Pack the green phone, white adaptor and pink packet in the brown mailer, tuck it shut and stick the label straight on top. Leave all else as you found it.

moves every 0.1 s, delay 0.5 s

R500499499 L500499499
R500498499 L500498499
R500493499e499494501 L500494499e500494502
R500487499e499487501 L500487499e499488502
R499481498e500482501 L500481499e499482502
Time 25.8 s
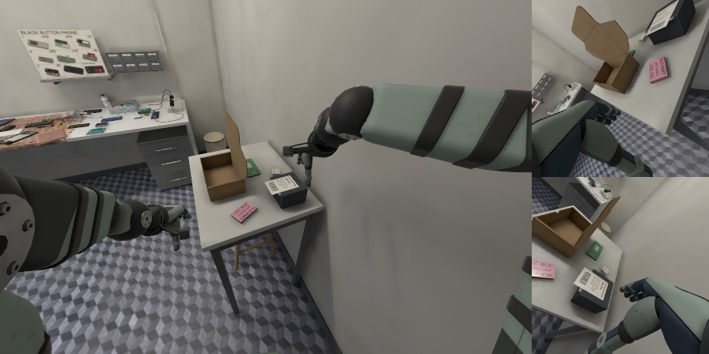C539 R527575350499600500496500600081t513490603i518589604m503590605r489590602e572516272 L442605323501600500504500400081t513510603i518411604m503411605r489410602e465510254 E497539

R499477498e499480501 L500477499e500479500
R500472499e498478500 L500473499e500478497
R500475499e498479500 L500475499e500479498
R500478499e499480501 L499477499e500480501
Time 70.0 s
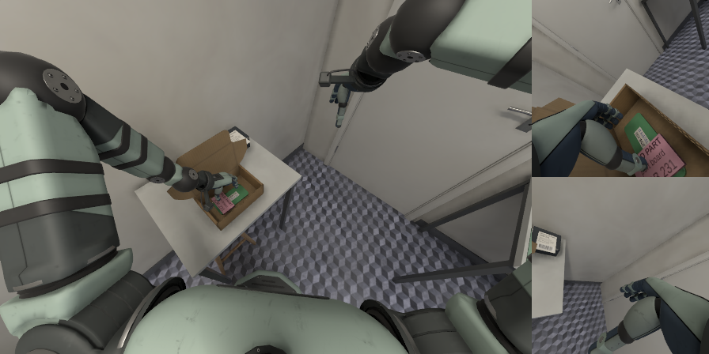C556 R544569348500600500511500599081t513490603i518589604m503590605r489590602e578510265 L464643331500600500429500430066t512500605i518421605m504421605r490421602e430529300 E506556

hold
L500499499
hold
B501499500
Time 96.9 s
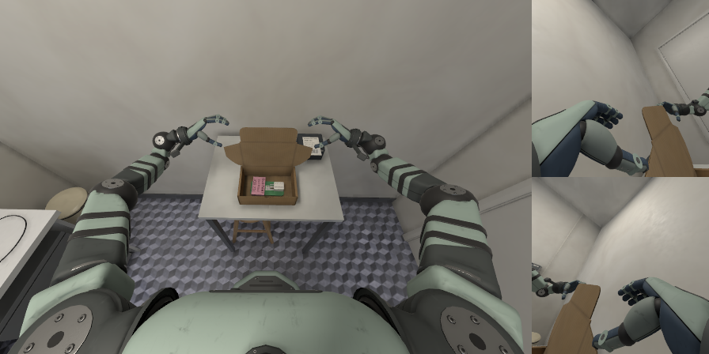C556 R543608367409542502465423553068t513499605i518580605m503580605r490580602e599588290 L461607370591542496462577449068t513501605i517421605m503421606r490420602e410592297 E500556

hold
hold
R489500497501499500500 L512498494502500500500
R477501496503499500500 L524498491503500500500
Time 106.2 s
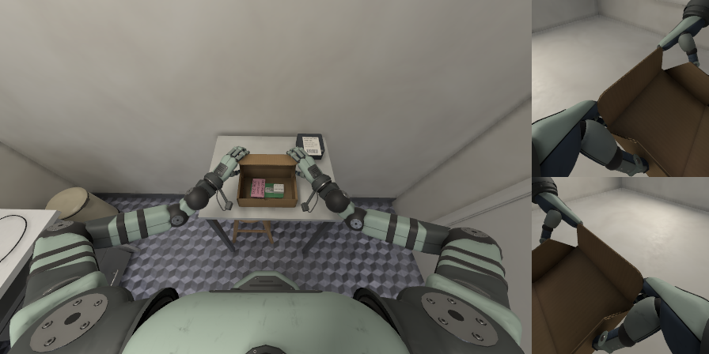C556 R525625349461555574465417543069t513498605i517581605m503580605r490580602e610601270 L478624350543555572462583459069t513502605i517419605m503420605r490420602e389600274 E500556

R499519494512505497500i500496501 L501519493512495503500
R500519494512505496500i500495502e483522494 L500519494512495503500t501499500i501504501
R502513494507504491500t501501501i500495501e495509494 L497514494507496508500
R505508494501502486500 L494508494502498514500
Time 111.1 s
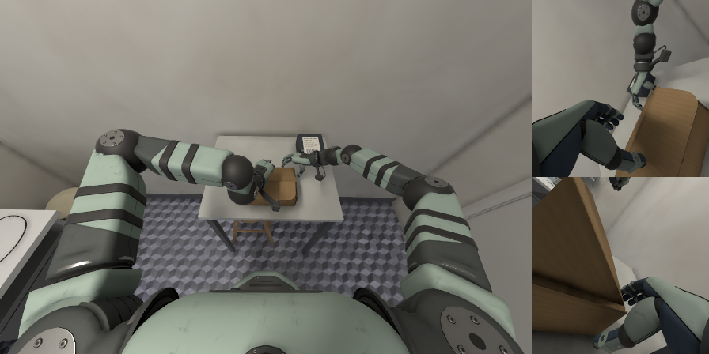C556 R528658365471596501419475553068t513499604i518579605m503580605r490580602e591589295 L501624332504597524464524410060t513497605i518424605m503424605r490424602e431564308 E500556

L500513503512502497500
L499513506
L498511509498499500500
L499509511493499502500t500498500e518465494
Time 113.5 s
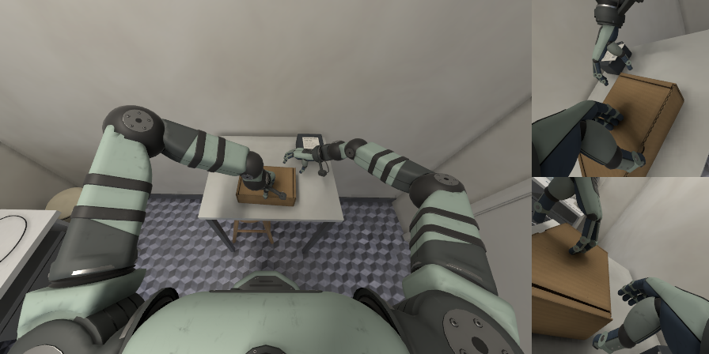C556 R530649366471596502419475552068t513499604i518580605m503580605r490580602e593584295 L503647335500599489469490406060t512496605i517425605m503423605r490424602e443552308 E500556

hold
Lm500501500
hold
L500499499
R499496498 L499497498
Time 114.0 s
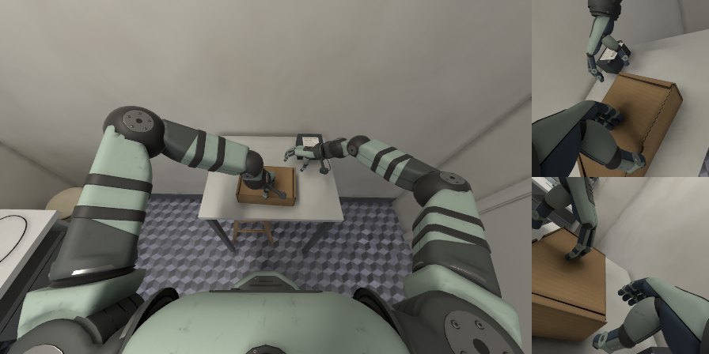C556 R530647366471596501419475553068t513499604i518580605m503580605r490580602e594583295 L503647336500599488469489406060t512497605i517425605m504424606r490424602e443552308 E500556

R499494498 L499494498
R500493499 L499492498m500499500
R499494499 L499492498
R499496499 L498490499
L498488499
L499492499
hold
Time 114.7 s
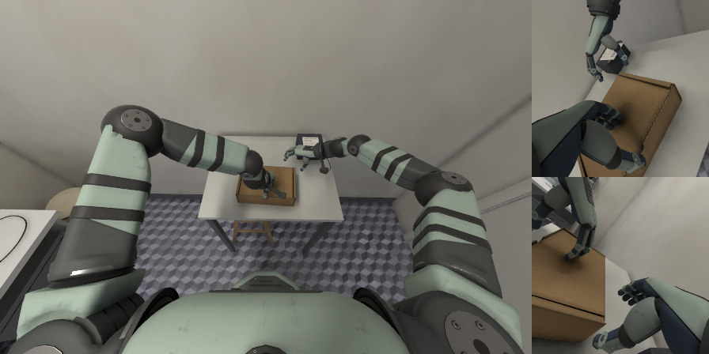C556 R530646365471596501419475552068t513499604i518580605m503580605r490580602e594582295 L503646335500599488468488406059t512497605i517425605m504425606r490424602e443551307 E500556

hold
L499499499
hold
hold
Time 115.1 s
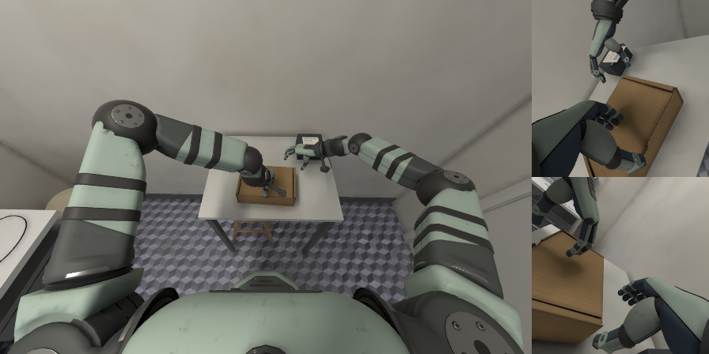C556 R530645365471596501419475552068t513499604i518580605m503580605r490580602e594582295 L503642335500599488468489406060t512497605i517425605m504424606r490424602e442548307 E500556

R498498498
R498498497 L498498498
hold
L499499499
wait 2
R503498500502505500500t500505500i500496500m500496500r500497500 L494498503500505499500t500498500i500504500m500503500r500503500
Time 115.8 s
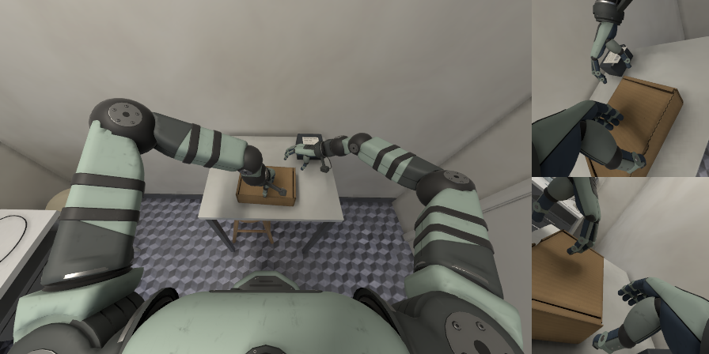C556 R530645365471596501419475552068t513499604i518580605m503580605r490580602e595582295 L503641335500599488468489406060t512497605i517425605m504424606r490424602e442548307 E500556

R507497501504511500500t500509500i500492500m500493500r500493500 L489497508501511499500t500495500i500506500m500507500r500507500
R509497501505515501500t500511500i500490500m500490500r500490500 L484496512501515499500t500491500m500505500r500505500
R510496502506516501500t500511500i500489500m500490500r500489500 L483495513501517499500t500497500i500505500m500505500r500505500
R511496503507517501500t500511500i500489500m500489500r500489500 L482495514502518499500t500497500i500504500m500505500r500505500
R511496503507517501500t500502500i500499500m500496500r500494500 L482495515502519498500t500497500r500504500
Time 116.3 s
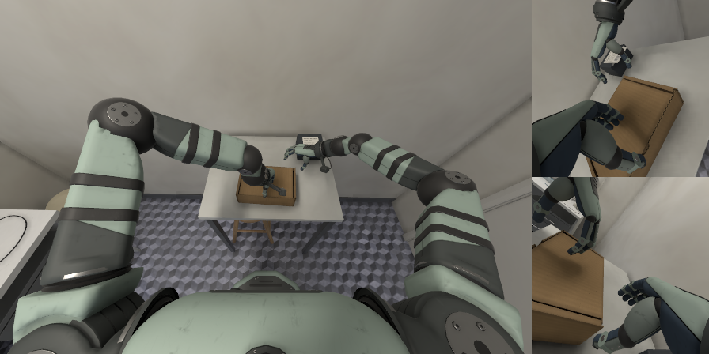C556 R530645365471596501419475553068t513499604i518580605m503580605r490580602e595582295 L502641335500599488468489406060t512497605i517425605m504424606r490424602e442548306 E500556

R511496502507517501500t500504500i500498500r500495500 L482495515501519498500
R511496502506517501500t500499500i500498500m500499500r500499500 L482495515501518498500i500502500m500502499
R511496503506517501500t500503500i500495500m500495500r500496500e506510490 L482495514502518499500t501492499i500506500m500503499
R511496503507518501500t500501500i500499500m500499500r500497500 L482495514502518499500t500500499i501500500m499500500
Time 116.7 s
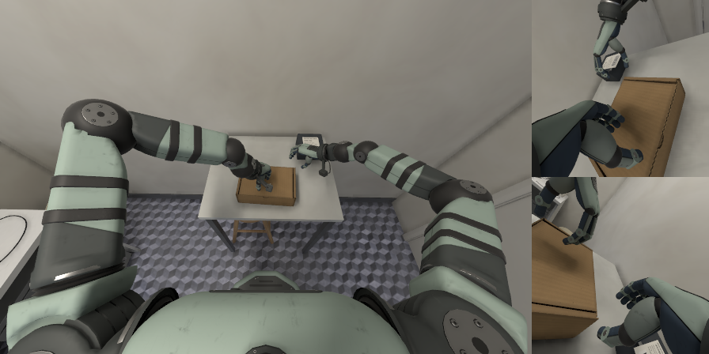C556 R534643367472595514431470566046t513510604i518569605m503569605r490570602e601583289 L497640340499599490450490414047t512490605i517431605m504430606r490430602e432547305 E500556

R511497503507518501500t500508499i500496499m500498499r500498500 L483495515502518498500t500501500m500499500
R511496503507517500500t500501500i500499500m500498500 L482495515502518498500i500497500
R511496503506517500500m500499500 L482495514501518499500m500499500
R511497503506517501500t500505499i500497500m500498500 L482496515501518499500
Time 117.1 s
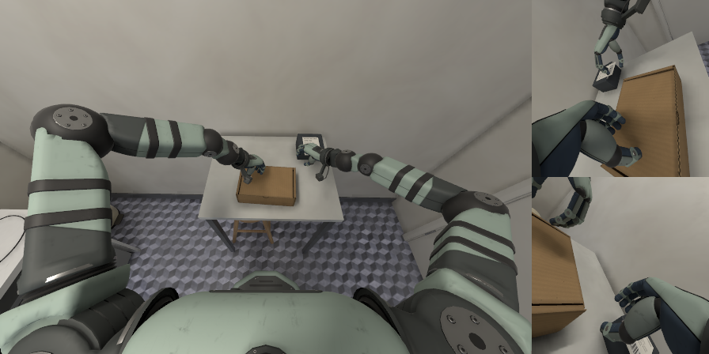C556 R539642369477593529450463578036t513515604i518564605m503565605r490563602e606585283 L490638347498600493428494431041t512488605i517434605m504435605r490434602e422548303 E500556

R511496504507517501500t500500501i500499500m500499500 L483496515502518499500
R510496503507517501500t500504500i500498500 L483496514502518499500
R508496503506515501500t500498500i500501500 L485495512501516499500
R507498502504512500500 L488495509501512499500
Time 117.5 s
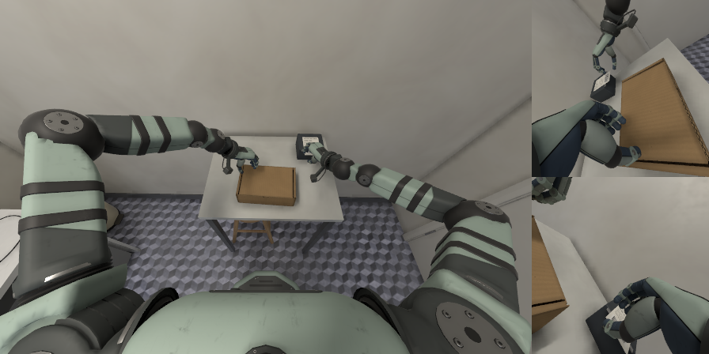C556 R544641371484589542469455584029t513519604i518560605m503562605r490560602e608589280 L483636353499600496414497450039t513487604i518435605m503435605r490434602e418549302 E500556

R505499501503507500500t500498500 L493497505501507499500
R501499499
hold
hold
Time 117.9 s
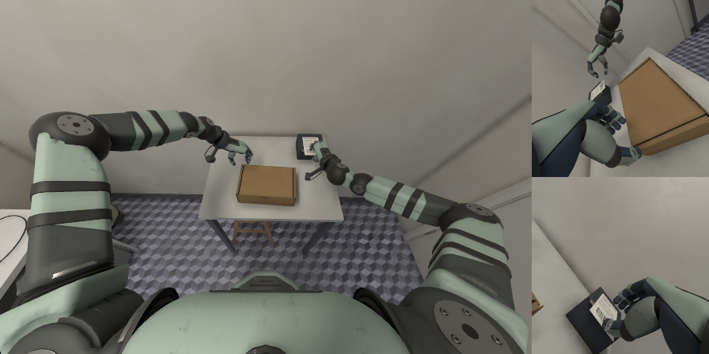C556 R550639373497584554494446584026t513520604i518559605m503560605r490560602e607592280 L475634361499600499402499478040t513487605i517434605m503435605r490434602e420551303 E500556

hold
hold
R501506504
R502513509e492508505
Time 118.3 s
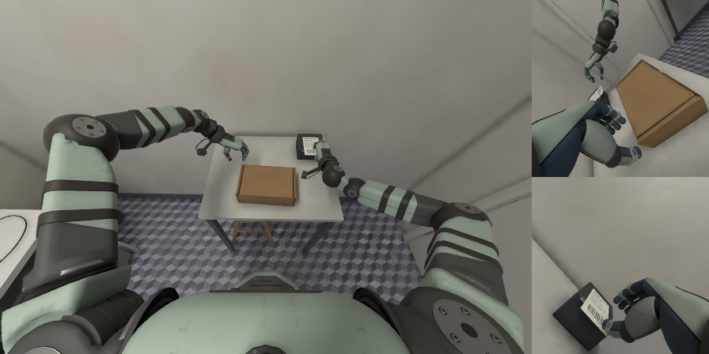C556 R553639374503582557504443582028t513519604i518559605m503560605r490560602e605594281 L472633364500600500400500490040t513487605i517434605m503435605r490434602e422553304 E500556

R502516512e489511506
R501515512e489510506
R501515511
R501515510
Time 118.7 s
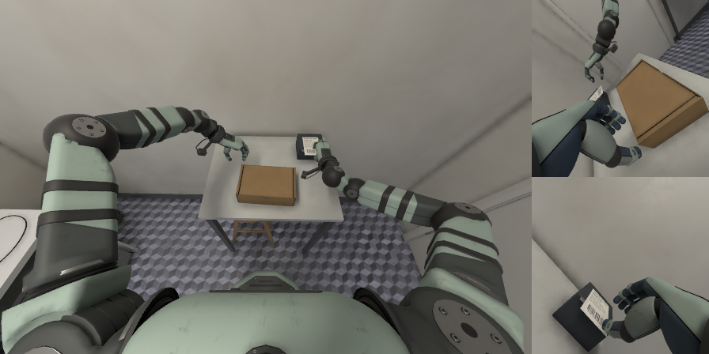C556 R553639374503582558504442582028t513519604i518559605m503560605r490560602e605594281 L472633364500600500400500490040t513487605i517434605m503435605r490434602e422553304 E500556

R501512509
R501510508
R500506509
R501502509500501500500
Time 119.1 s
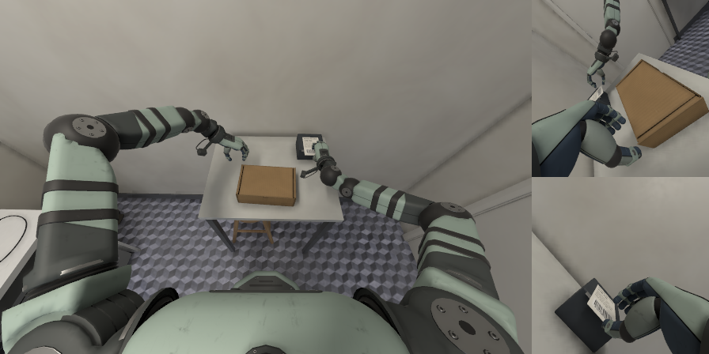C556 R553645379503582558504442582028t513519604i518559605m503560605r490560602e602597283 L472633364500600500401500490040t513487605i517434605m503435605r490434602e422553304 E500556

R500499506
hold
hold
hold
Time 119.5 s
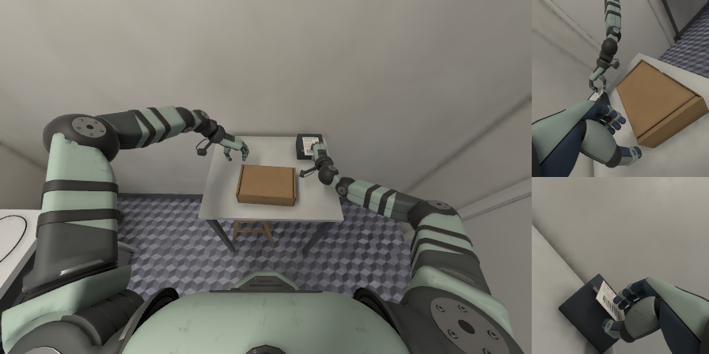C556 R554651384503582558504442582028t513519604i518559605m503560605r490560602e598600285 L472633364500600500401500490040t513487605i517434605m503435605r490434602e422553304 E500556

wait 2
R500499500
hold
R500499499
hold
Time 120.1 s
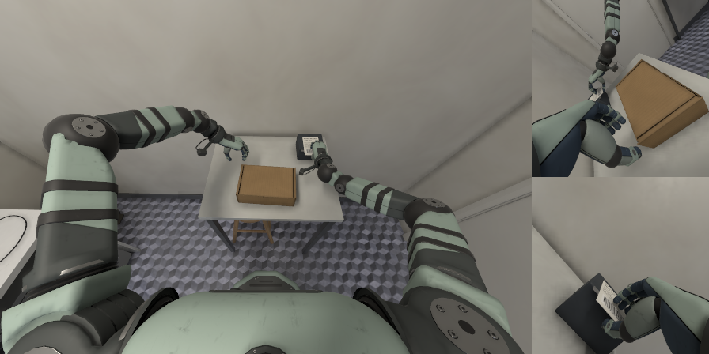C556 R554651386503582557504442582028t513519604i518559605m503560605r490560602e596600287 L472633364500600500401500490040t513487605i517434605m503435605r490434602e422553304 E500556

hold
R500498499t500503500i500498500m500497500r500496500
R500496500t500504500i500496500m500495500r500495500
R500495500t500504500r500495500
R500495500t500504500i500496500m500495500r500495500
R500495500t500503500i500496500m500495500r500495500
R499495500t500503500i500496500m500495500r500495500
R499495500t500503500i500496500m500495500r500495500
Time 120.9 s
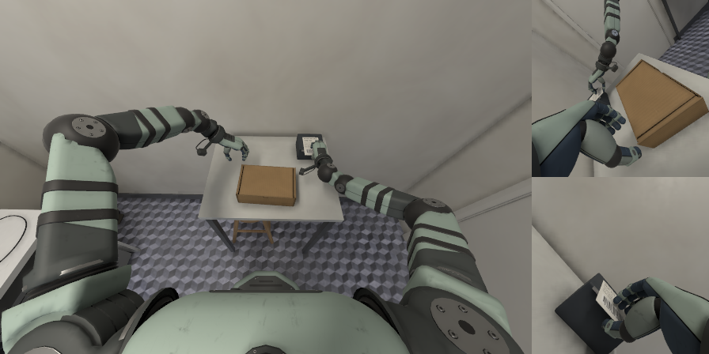C556 R555651386503582557504442582027t513520604i518559605m504559605r490559602e596600287 L472633364500600500401500490040t513487605i517434605m503435605r490434602e422553304 E500556

R500495500t500504500i500496500m500495500r500495500
R500495500t500504500i500496500m500495500r500495500
R500494500t500504500i500495500m500495500r500494500
R500490501t500504500i500495500m500495500
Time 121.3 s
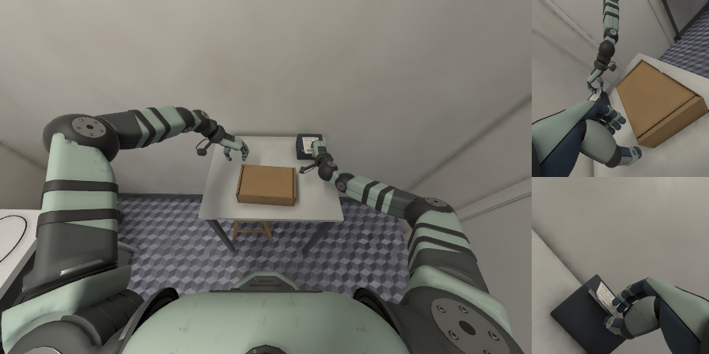C556 R555650387503582557504442582016t513525604i518554605m504553605r490552602e596599287 L472633364500600500401500490040t513487605i517434605m503435605r490434602e422553304 E500556

R500485502t499504500i500495500
R499482503t499504500i500496500e501496501
R499480504t500503499i500498499r500497500e500496502
R500479506t501507497i499497498m500497498r500496500e499494504
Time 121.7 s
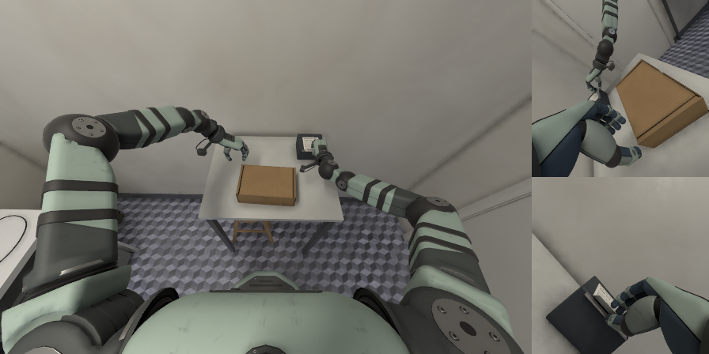C556 R555648387503582557504442582006t513529604i518549605m504546605r490546602e597598287 L472633364500600500401500490040t513487605i517434605m503435605r490434602e422553304 E500556

R500476509t502511495i499495497m500496497e498492505
R500473509t501510496m500497498e498490506
R499471507e499490505
R492471498t501509497e500490504
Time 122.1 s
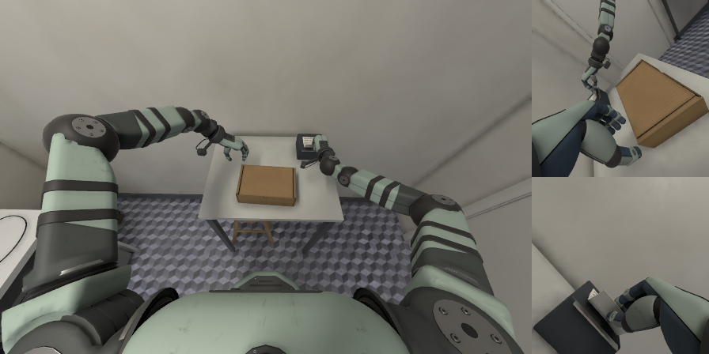C556 R555642389503582558504442582000t513532605i518544606m503543606r490542602e598596287 L472633364500600500401500490040t513487605i517434605m503435605r490434602e422553304 E500556

R482473488e500494502
R471482477
R463493467500501499500
R459498464
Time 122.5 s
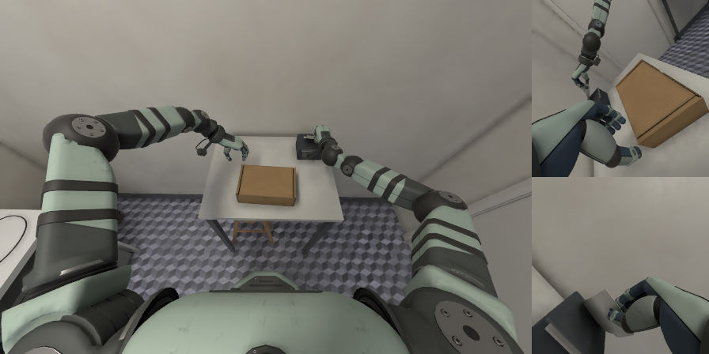C556 R555633393503582558504442582000t513533604i517543605m503542605r490538602e598593289 L472633364500600500401500490040t513487605i517434605m503435605r490434602e422553304 E500556

R458500464500501500500
R459500465500502500500
R460500464
R460500464500501500500
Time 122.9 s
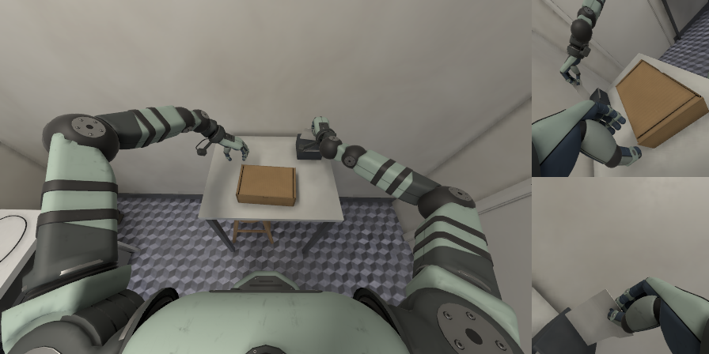C556 R548623389503582557505442582000t513534604i517543605m503542605r490538602e598590289 L472633364500600500401500490040t513487605i517434605m503435605r490434602e421553304 E500556

R459500464
R460500464500501500500
R461500465500502500500
R466500470t500508497i500494498
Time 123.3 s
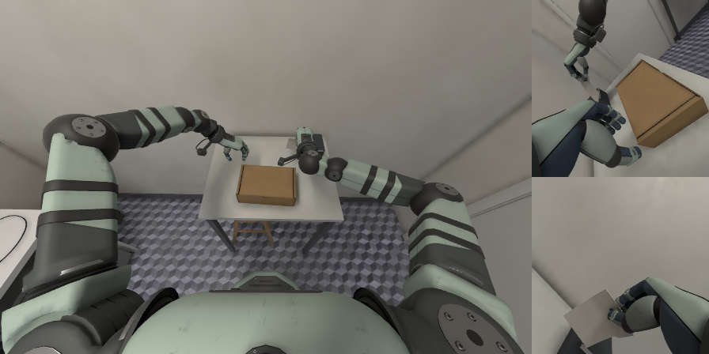C556 R532622376504582557506442582000t513534604i517543605m503542605r490538602e594590293 L472633364500600500401500490040t513487605i517434605m503435605r490434602e422553304 E500556

R474499476
R485499485
hold
R501500499
